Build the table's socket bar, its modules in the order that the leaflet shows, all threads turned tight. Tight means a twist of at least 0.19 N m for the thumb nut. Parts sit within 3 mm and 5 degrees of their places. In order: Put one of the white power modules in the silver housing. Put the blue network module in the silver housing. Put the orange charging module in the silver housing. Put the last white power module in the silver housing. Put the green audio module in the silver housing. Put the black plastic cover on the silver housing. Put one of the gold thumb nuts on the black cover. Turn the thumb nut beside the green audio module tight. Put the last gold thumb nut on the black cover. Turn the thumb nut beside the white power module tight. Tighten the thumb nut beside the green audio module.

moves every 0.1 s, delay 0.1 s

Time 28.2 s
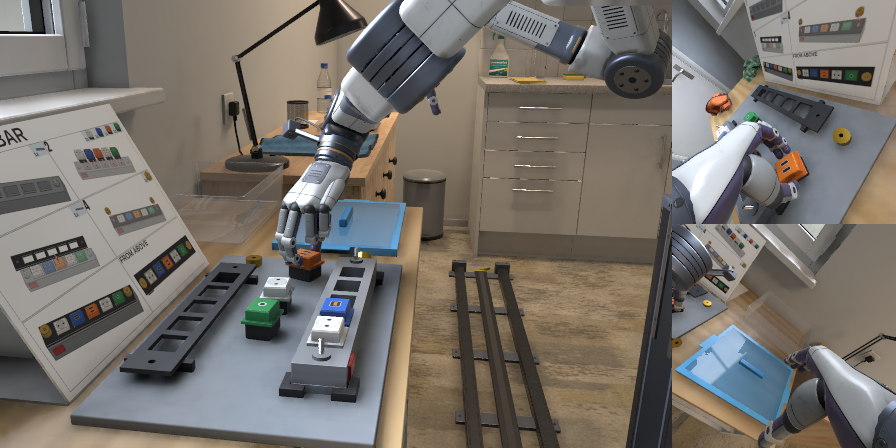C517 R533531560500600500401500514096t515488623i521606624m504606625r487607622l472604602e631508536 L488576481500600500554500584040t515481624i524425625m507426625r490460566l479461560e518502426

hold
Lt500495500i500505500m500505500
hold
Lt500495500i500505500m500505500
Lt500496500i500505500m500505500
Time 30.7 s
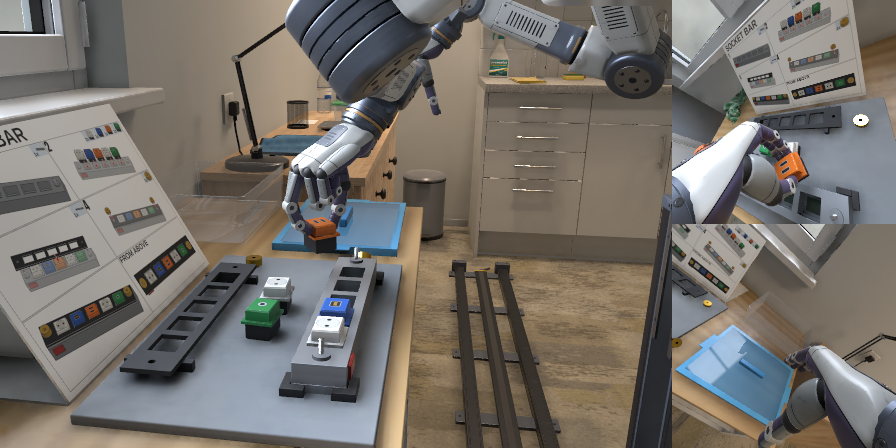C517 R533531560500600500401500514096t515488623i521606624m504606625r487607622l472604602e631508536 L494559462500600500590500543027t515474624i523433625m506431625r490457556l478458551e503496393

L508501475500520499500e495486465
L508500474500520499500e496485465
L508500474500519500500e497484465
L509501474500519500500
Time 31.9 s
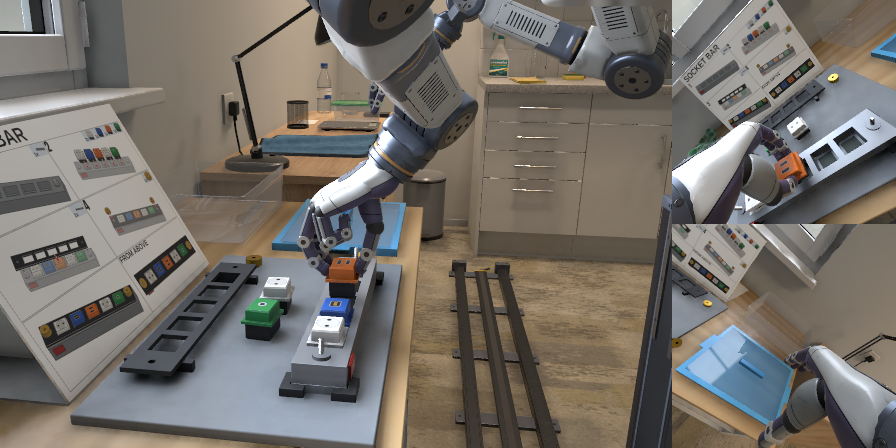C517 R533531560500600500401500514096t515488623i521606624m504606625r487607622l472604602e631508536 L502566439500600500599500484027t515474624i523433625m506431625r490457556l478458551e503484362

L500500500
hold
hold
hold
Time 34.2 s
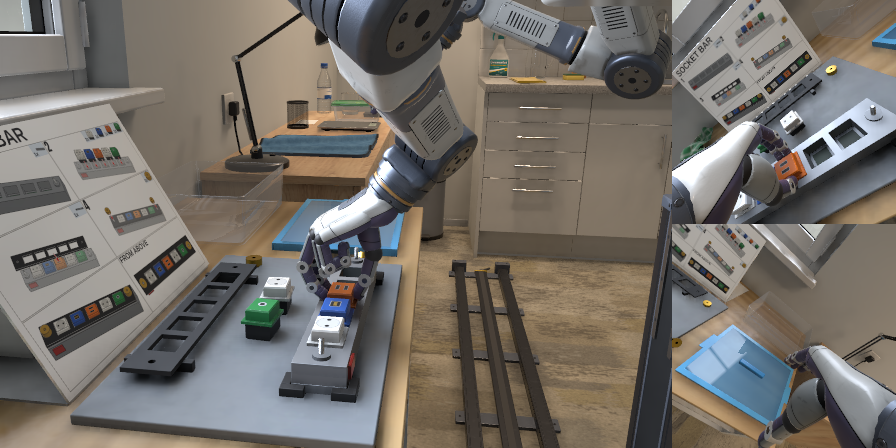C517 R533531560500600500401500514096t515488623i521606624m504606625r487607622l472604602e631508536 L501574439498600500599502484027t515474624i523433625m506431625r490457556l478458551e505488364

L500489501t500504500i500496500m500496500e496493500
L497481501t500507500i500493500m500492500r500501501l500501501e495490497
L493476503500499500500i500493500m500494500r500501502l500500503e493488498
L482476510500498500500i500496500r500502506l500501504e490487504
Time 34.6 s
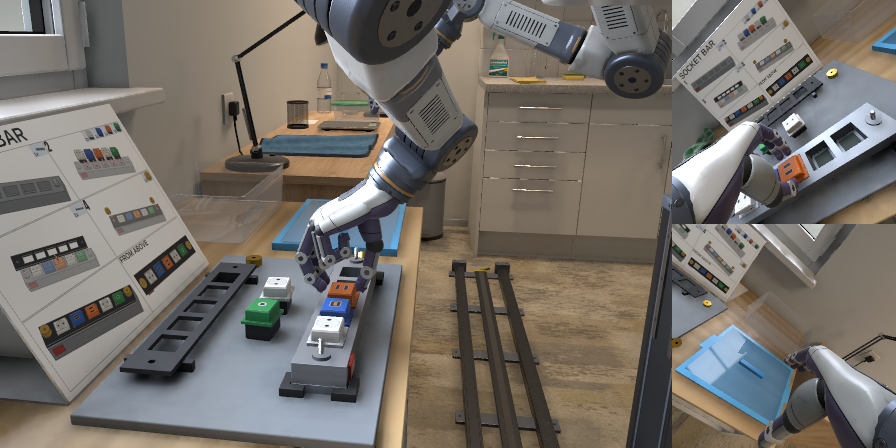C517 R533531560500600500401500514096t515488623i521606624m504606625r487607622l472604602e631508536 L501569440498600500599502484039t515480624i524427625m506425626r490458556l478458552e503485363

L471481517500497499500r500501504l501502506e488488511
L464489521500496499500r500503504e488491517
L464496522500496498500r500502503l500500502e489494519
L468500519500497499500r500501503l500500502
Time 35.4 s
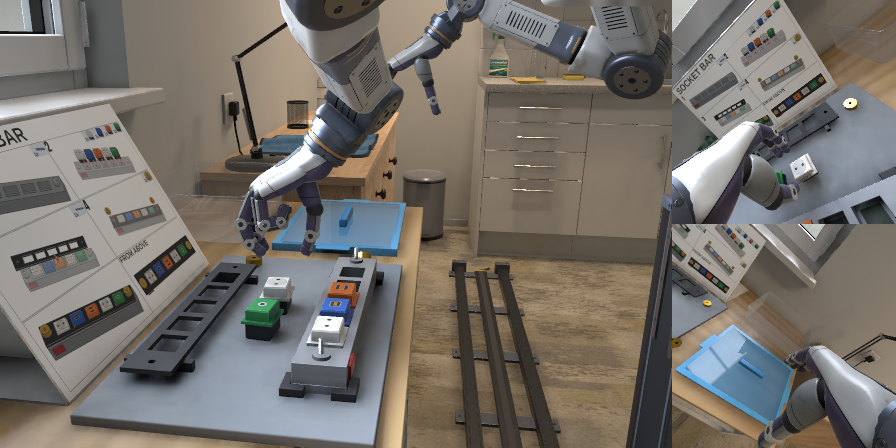C517 R533531560500600500401500514096t515488623i521606624m504606625r487607622l472604602e631508536 L481564451500600500600500491043t514482624i524424625m506424626r490461564l478460559e497481373

Lr500499501
hold
hold
L500508499m500501500
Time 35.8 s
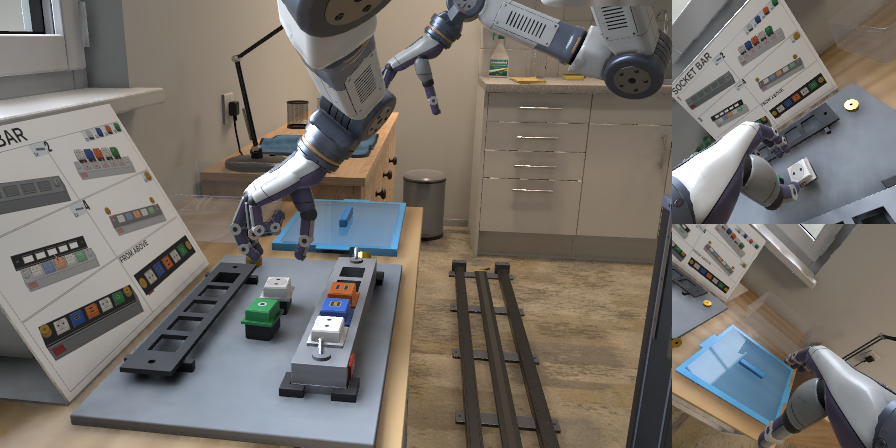C517 R533531560500600500401500514096t515488623i521606624m504606625r487607622l472604602e631508536 L480565452500600500600500491043t514482624i524424625m506424626r490460566l479461560e497482374

L499516499t501495500i500502500m500503499l500500499
L498522499t501500500i500499500m500501500e504509506
L498522500t501495500i500503500m500503500e503508507
L499520500t500501500i500501500m500500501
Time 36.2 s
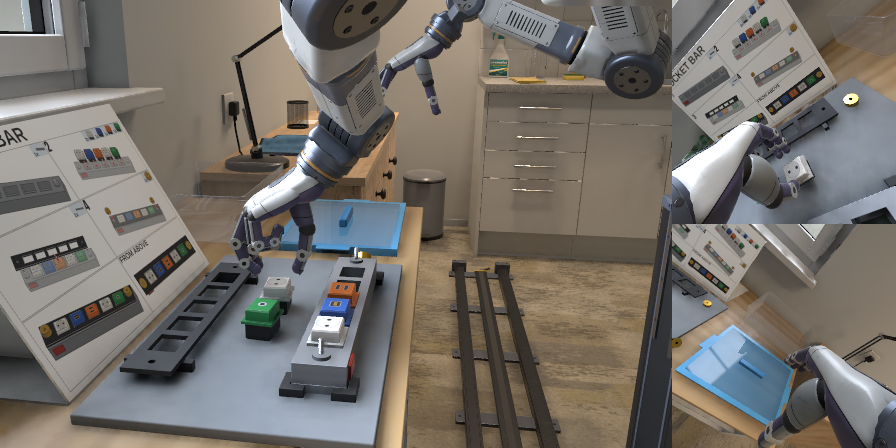C517 R533530560500600500401500514096t515488623i521606624m504606625r487607622l472604602e631508536 L479572451500600500600500491040t515480624i524425625m506426625r490460566l479461559e499485375

L500516500
L500508500m500499500
hold
hold
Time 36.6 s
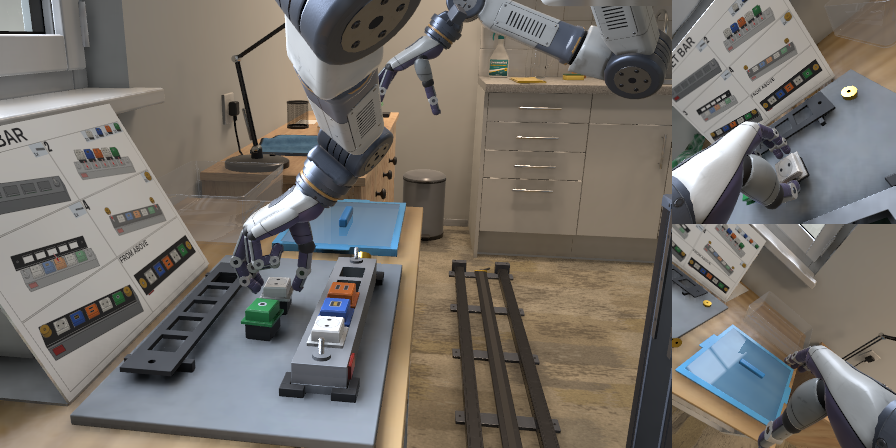C517 R533531560500600500401500514096t515488623i521606624m504606625r487607622l472604602e631508536 L480576452500600500600500491040t515481624i524426625m506425626r490460566l479461559e500487376

hold
Lt500495500i500504500m500506500
hold
Li500504500m500506500
Lt500496500i500504500m500506500
Li500504500m500506500
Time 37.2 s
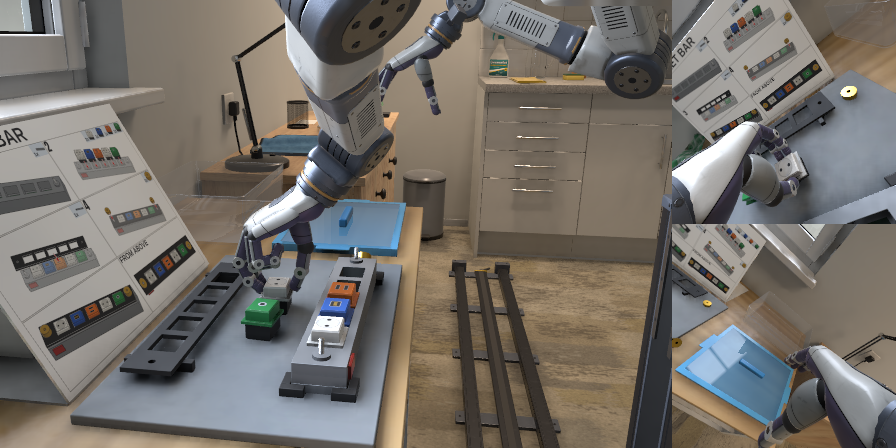C517 R533531560500600500401500514096t515488623i521606624m504606625r487607622l472604602e631508536 L480576452500600500600500491031t515476624i524430625m506431626r490460566l479461559e500487376

Lt500501500i500504500m500501499
Li500502500
Lt500492498m500505498
L500501500t501485497i499504499m499508498r500500497l500499498
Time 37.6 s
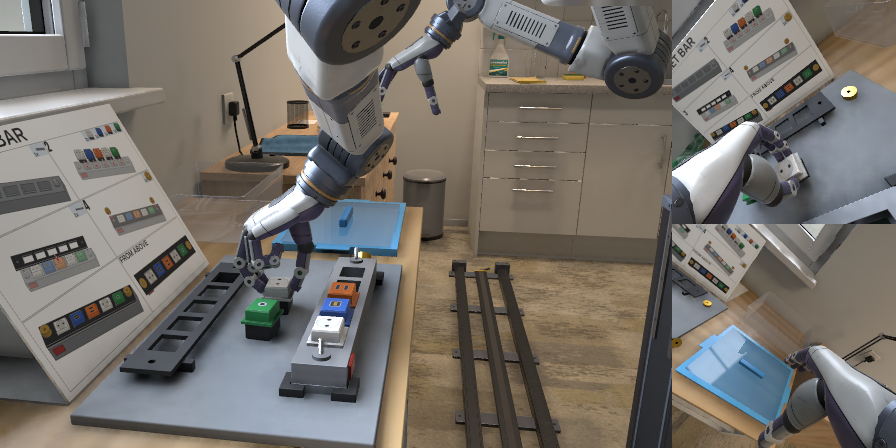C517 R533531560500600500401500514096t515488623i521606624m504606625r487607622l472604602e631508536 L480576452500600500600500491028t515477624i524433625m507433625r490460566l479461559e500487376

Lt501481495i499507498m499510497l501500497
L500496500r500500497l501500497
L500489500i499507498r500500497l501499498
L500477500t501483496r500500497l500500498
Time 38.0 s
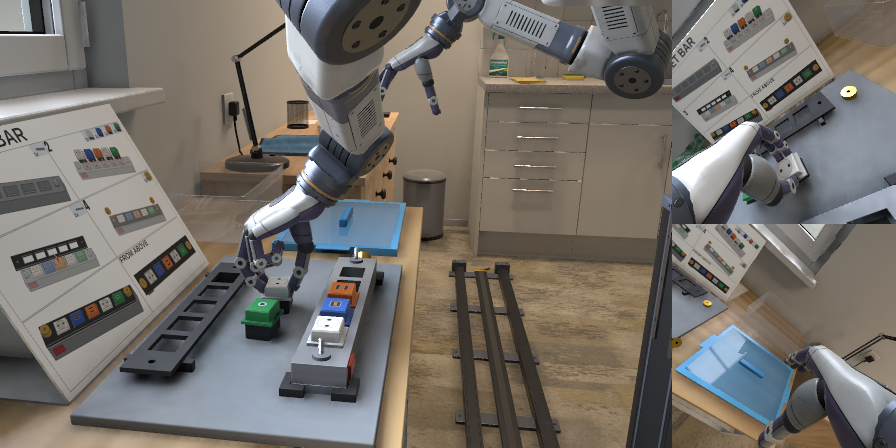C517 R533531560500600500401500514096t515488623i521606624m504606625r487607622l472604602e631508536 L480576452500600500600500491026t515475624i523433625m506434625r490460562l479461556e500487376

L502467500i499508498r500500497l500500498e492483493
L512463500500501500500e492482492
L528467501500503500500r500499497l500499498e496488494
L541478501500504500500e501499496
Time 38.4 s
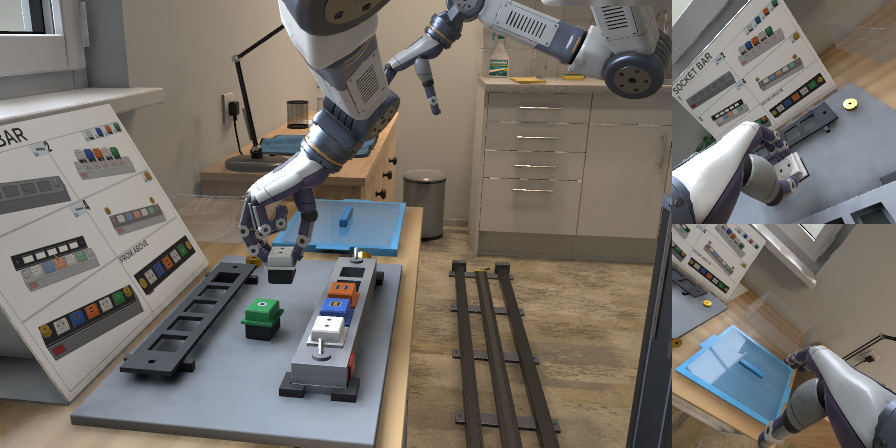C517 R533531560500600500401500514096t515488623i521606624m504606625r487607622l472604602e631508536 L482564452500600500600500490026t515475624i523434625m506434625r490460559l479460554e497482374

L546489501500504500500e504507500
L544502500500504500500r499499499l500499498e506513504
L537510501e507515506
L524514501500502500500
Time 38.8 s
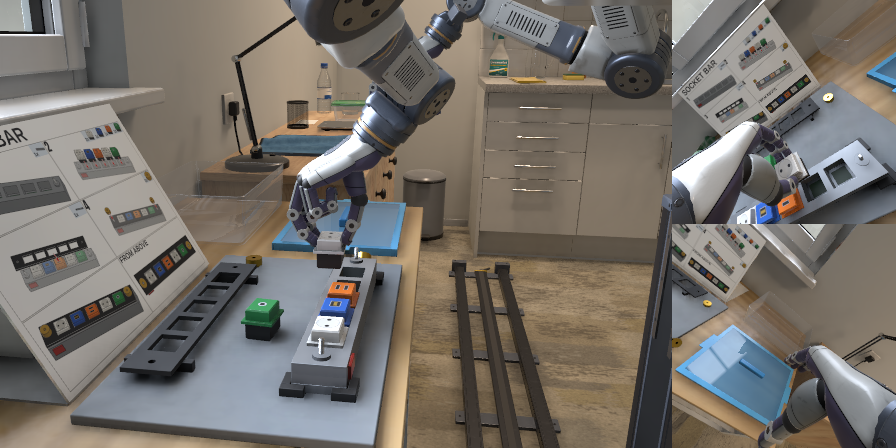C517 R533531560500600500401500514096t515488623i521606624m504606625r487607622l472604602e631508536 L499560452499600500599501485026t515475624i523434625m506434625r490459557l478459552e498483373

L513516501r500499499
L505513500
L501508500
hold
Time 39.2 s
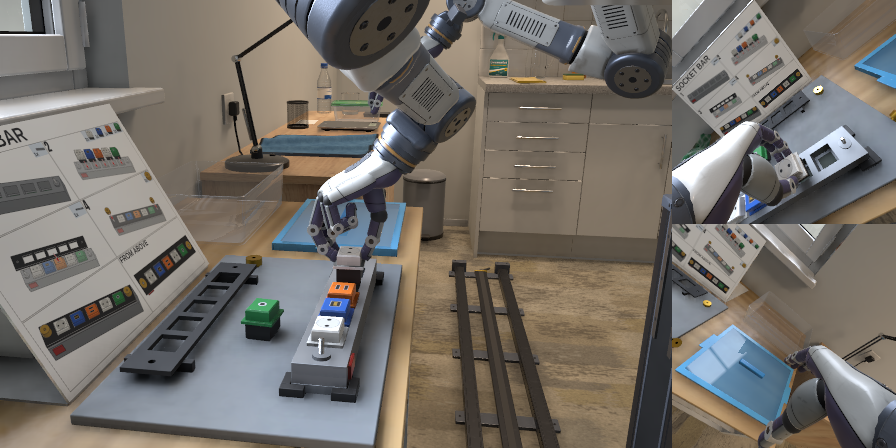C517 R533531560500600500401500514096t515488623i521606624m504606625r487607622l472604602e631508536 L504566452500600500599500484026t515475624i523434625m506434625r490458556l478459551e501488375

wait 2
L499501500499501500500
L498502500499502500500
L498503501499503500500
L499505501
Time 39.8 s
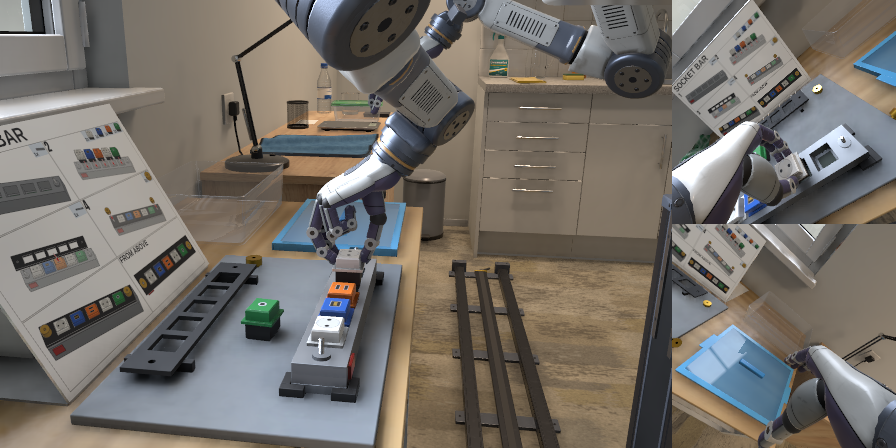C517 R533531560500600500401500514096t515488623i521606624m504606625r487607622l472604602e631508536 L503566452500600499599500483026t515475624i523434625m506434625r490458556l478459551e501488375

L499506500
L500507500
L500506500
L501506500
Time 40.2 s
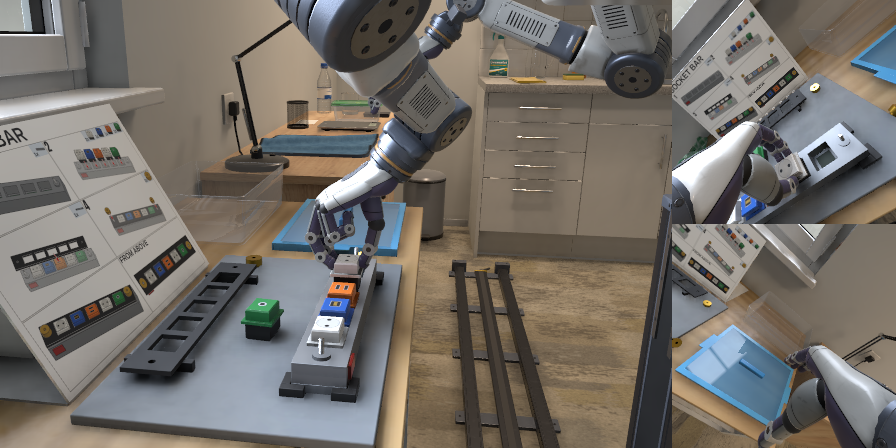C517 R533531560500600500401500514096t515488623i521606624m504606625r487607622l472604602e631508536 L503569452500600499598500481026t515475624i523434625m506434625r490458556l478459551e501489375

L500506500t500483496m500510496r500499500
L500507500
L500507500
L500506500e499501503
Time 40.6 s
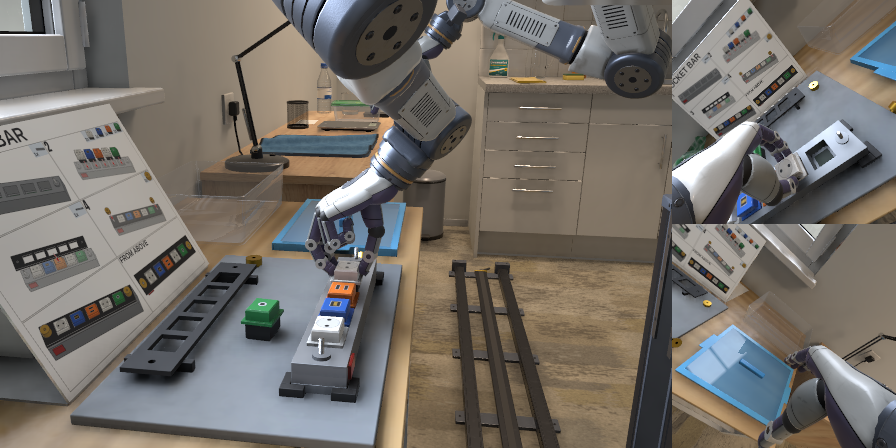C517 R533531560500600500401500514096t515488623i521606624m504606625r487607622l472604602e631508536 L503571452500600499598500481026t515475624i523434625m506434625r490457556l478459551e502490376

L500506500
L500505500
hold
hold
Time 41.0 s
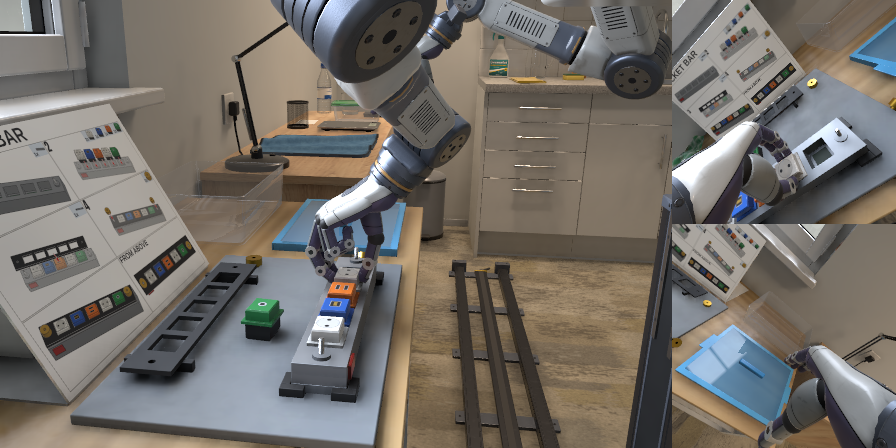C517 R533531560500600500401500514096t515488623i521606624m504606625r487607622l472604602e631508536 L503573452500600499598500481026t515475624i523434625m506434625r490457556l478459551e502491376

Lt500487497i500505499m500507498
L500499500t500496499i500502499m500503499
L500493500t500501500i500499500m500499500
L499487499t500503500i500497500m500497500
L495478496t500505500i500495500m500495500
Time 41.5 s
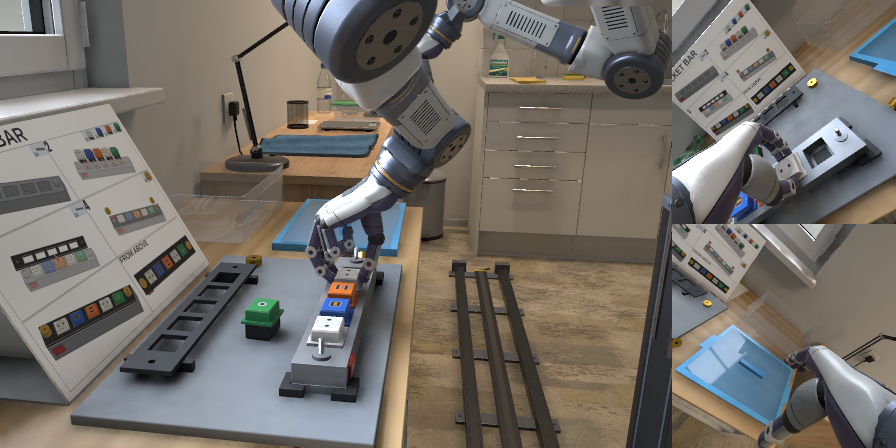C517 R533531560500600500401500514096t515488623i521606624m504606625r487607622l472604602e631508536 L503573452500600499598500481028t515476624i524433625m506433626r490457556l478459551e502490376

L489473491500501500500t500508500i500491500m500490500r500502503l500500503e491479486
L475476482500502500500t500505500i500493500m500493500r500501503l500501503e491472476
L463486473t500502500r500502507l501502506e494469468
L456494468500502499500r500500504l500501503e499471464
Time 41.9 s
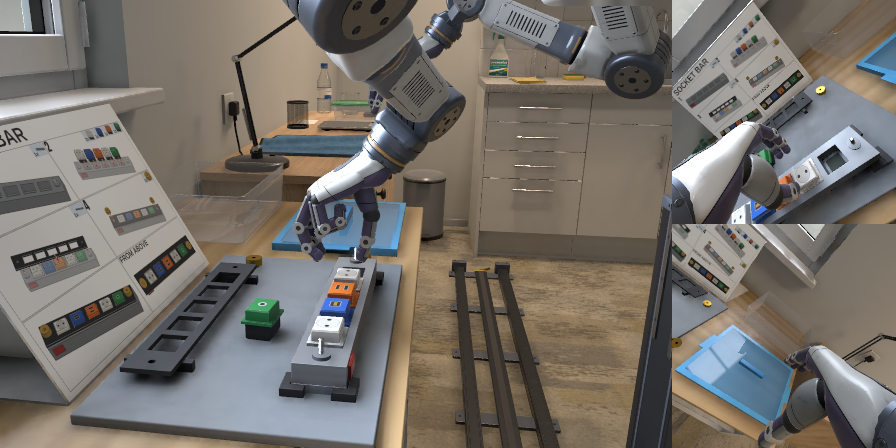C517 R533531560500600500401500514096t515488623i521606624m504606625r487607622l472604602e631508536 L499564449500600499598500480044t515483624i524424625m506424626r490458558l478459553e499484371

L458498468501503499500r500500504e502474467
L463500472501503500500r500500502l500500502e503480474
L470503477r500500502e503486481
L479506485
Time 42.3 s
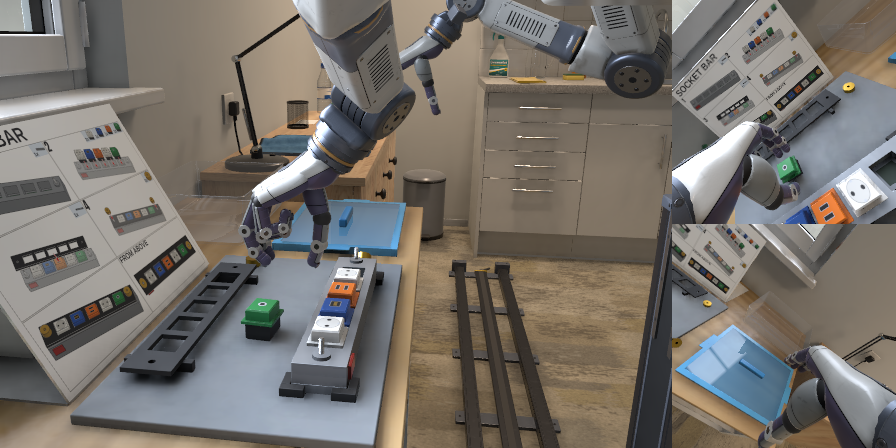C517 R533531560500600500401500514096t515488623i521606624m504606625r487607622l472604602e631508536 L483562437500600500597500477044t515483624i524423625m506424626r490459564l478460557e499474359

L487509491r500501501l501500501
L494507496r500501501l501500501
L498504498r500501501
hold
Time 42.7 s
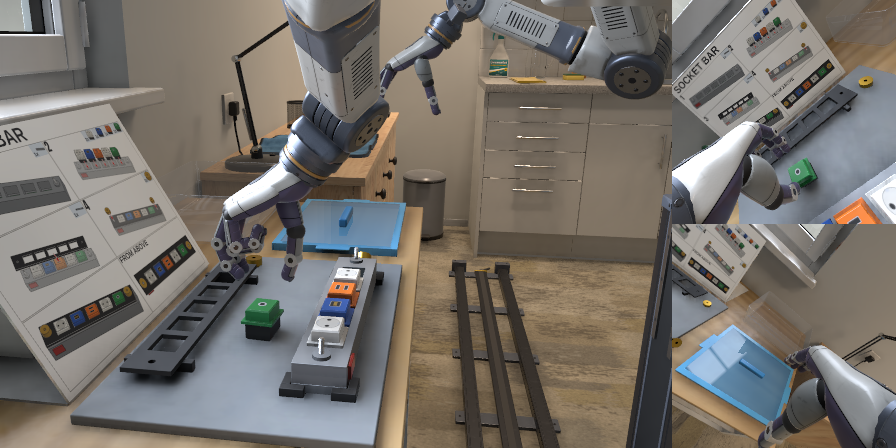C517 R533531560500600500401500514096t515488623i521606624m504606625r487607622l472604602e631508536 L477565433500600500597500476044t515483624i524423625m506424626r490460565l479460559e500473356

hold
hold
L500508500500501500500t500497500i500501500m500502500
L500516499t501492499i500504500m500504499r500500498l500500499
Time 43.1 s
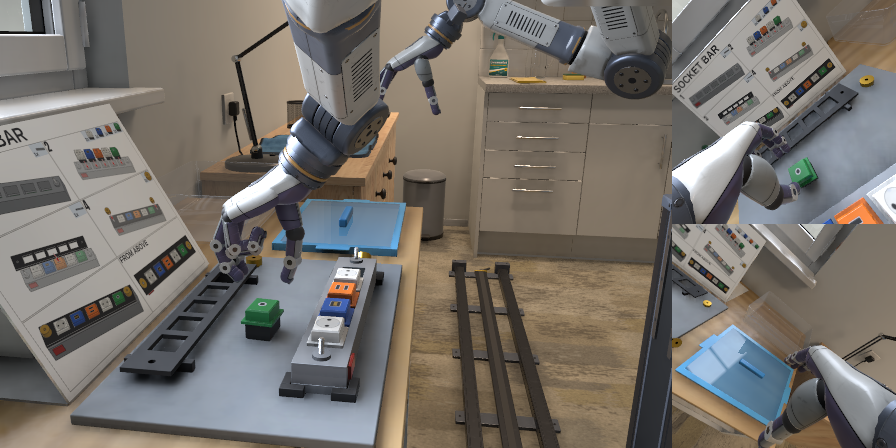C517 R533531560500600500401500514096t515488623i521606624m504606625r487607622l472604602e631508536 L477565433500600500597500476044t515483624i524423625m506424626r490460566l479460559e500473356

L500522499t500497500i500502500m500502500r499500500l500500501
L500522499t500501500r500500501
L500520500m500499500r500500501e501510507
L500515501
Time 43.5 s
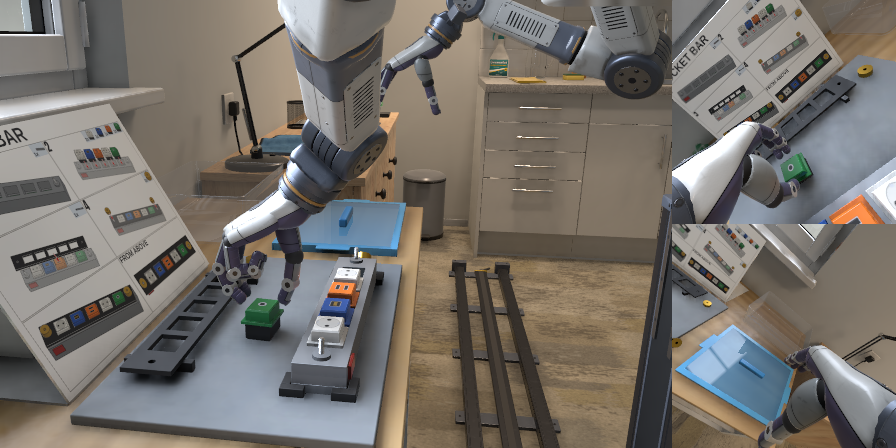C517 R533531560500600500401500514096t515488623i521606624m504606625r487607622l472604602e631508536 L477574433500600500597500476039t515480624i524426625m506426625r490460566l479461560e501478358

L500509500
hold
L500500500
hold
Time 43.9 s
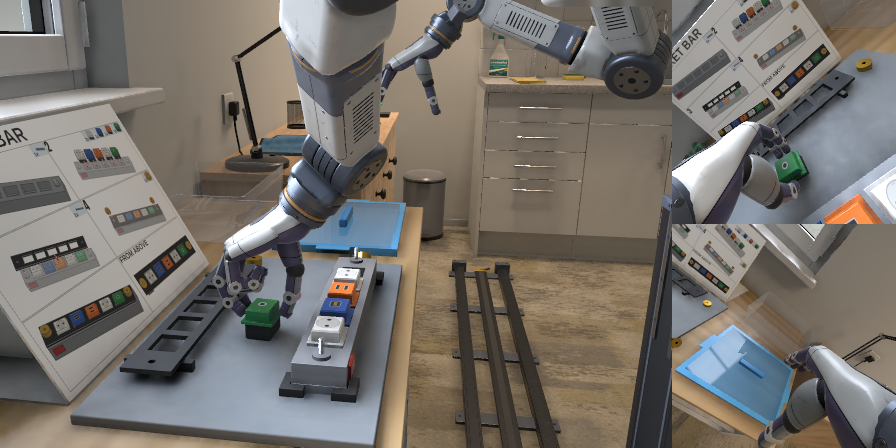C517 R533531560500600500401500514096t515488623i521606624m504606625r487607622l472604602e631508536 L477576433500600500597500476040t515481624i524426625m506426625r490460566l479460560e501479359

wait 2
Lt500495500i500505500m500505500
hold
Lt500495500i500505500m500505500
Lt500496500i500505500m500505500
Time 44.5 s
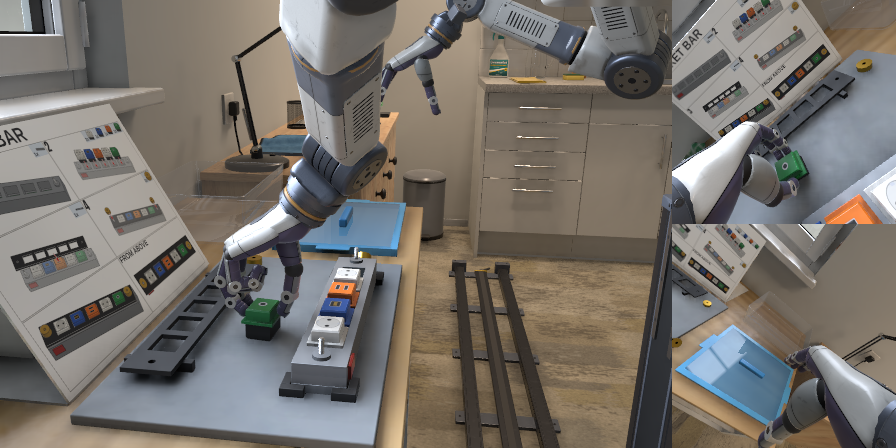C517 R533531560500600500401500514096t515488623i521606624m504606625r487607622l472604602e631508536 L477576433500600500597500475030t515476624i524430625m506430625r490460566l479460560e501479359

Lt500496500i500505500m500505500
Lt500501500i500501500m500501500
Lt500493498i500502499m500503498r500500499l500500499
Lt501486496i499505498m500505497r500500497l500500497
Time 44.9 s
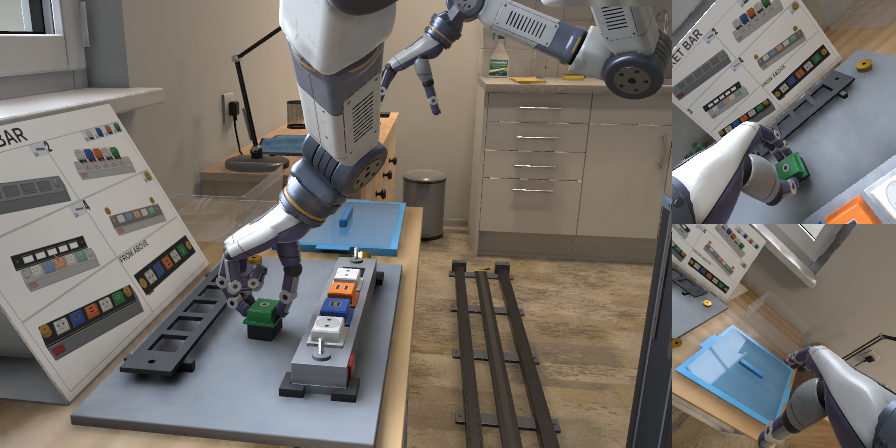C517 R533531560500600500401500514096t515488623i521606624m504606625r487607622l472604602e631508536 L477576433500600500597500475029t515476625i524432626m507432626r490460566l479460560e501479359

L500499500t502482495i499508498m499507497
L500493500r500500497l501500497
L500484500t501485496i499509498m499508498r500500497
L500473501m500508498r500500497l501499498
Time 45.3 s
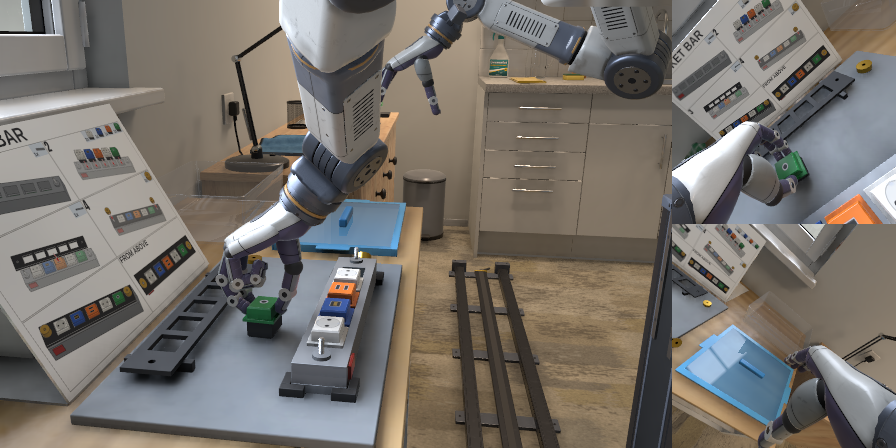C517 R533531560500600500401500514096t515488623i521606624m504606625r487607622l472604602e631508536 L477574433500600500597500475026t515474624i524432625m506432625r490460562l479460556e501478358

L502466503r500500497l500500498e495481494
L511465513500499500500e493485502
L521470524500498500500i499508498r500499497l500500498e491494513
L531481535500497500500e491509526
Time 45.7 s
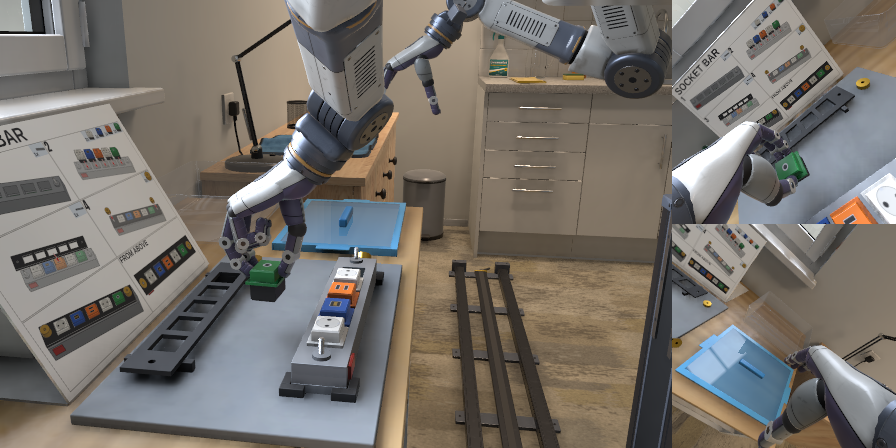C517 R533530560500600500401500514096t515488623i521606624m504606625r487607622l472604602e631508536 L481561437500600500597500477026t515474624i524433625m506433625r490460559l479460554e499473358

L535492540500497500500e492519536
L538499542499497500500r500499498l500499498e494524542
L537500542500497500500e497525545
L535501539500497500500e501524543
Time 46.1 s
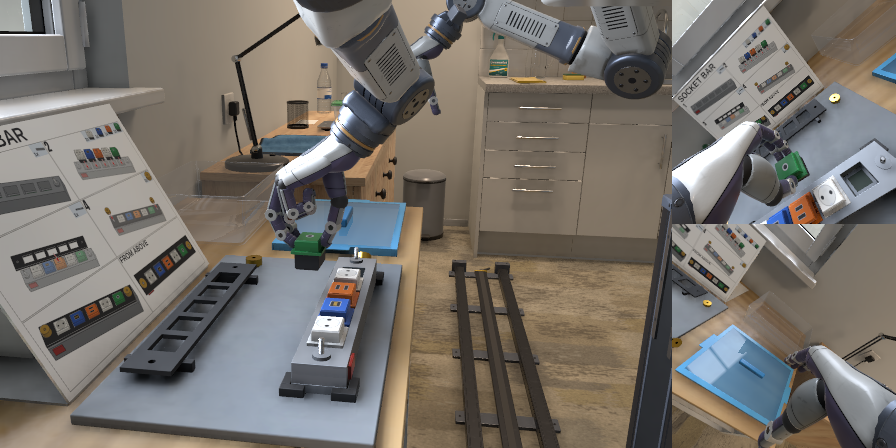C517 R533531560500600500401500514096t515488623i521606624m504606625r487607622l472604602e631508536 L493559450500600500598500480026t515474624i524433625m506433625r490459557l478459552e497478368

L530503534500497500500r499498499l500499499e503522539
L525507528
L519512521500499499500
L511515512
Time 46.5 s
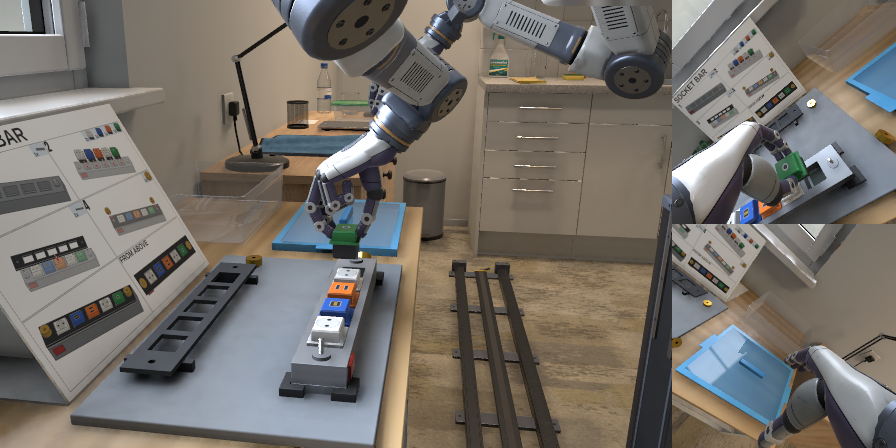C517 R533531560500600500401500514096t515488623i521606624m504606625r487607622l472604602e631508536 L504562463500600500599500483026t515474624i524433625m506433625r490457555l478458550e499488386

L505515505
L501510501
hold
L500501500
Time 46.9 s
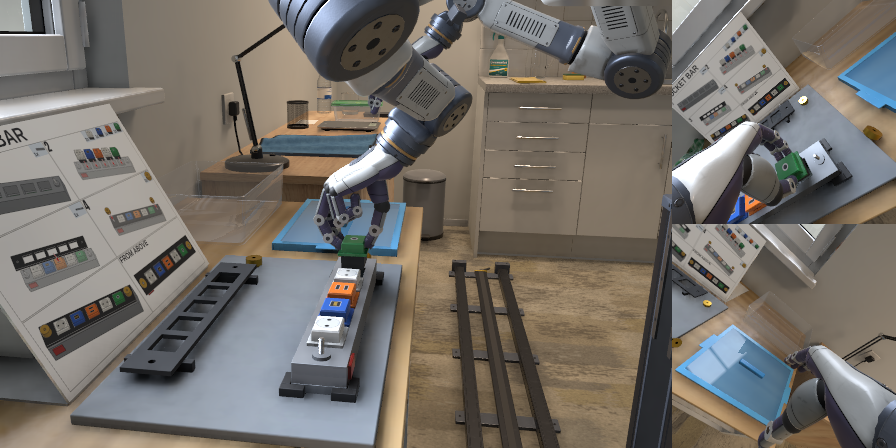C517 R533531560500600500401500514096t515488623i521606624m504606625r487607622l472604602e631508536 L506566465500600500599500484026t515474624i524433625m506433625r490457555l478458550e500491387

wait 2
L499501500500500501500
L498503500499499501500
L498505500499499501500
L499506500
